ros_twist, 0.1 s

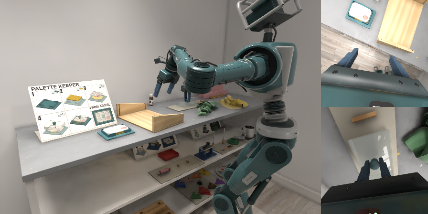R 569 -391 51, -2 -2 -100, -91 42 1, 27. L 449 257 245, 41 -9 -91, -21 -98 0, 90. Base. Camera -11 1115 447, 46 -84 -27, -88 -48 0

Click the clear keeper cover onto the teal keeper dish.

right_twist: {linear: {x: 0.000, y: 0.000, z: 0.000}, angular: {x: 0.00, y: 0.00, z: 0.00}}
right_gripper: {position: 0.000}
left_twist: {linear: {x: 0.000, y: 0.000, z: 0.000}, angular: {x: 0.00, y: 0.00, z: 0.00}}
left_gripper: {position: 0.090}
cmd_vel: {linear: {x: 0.000, y: 0.000}, angular: {z: 0.00}}
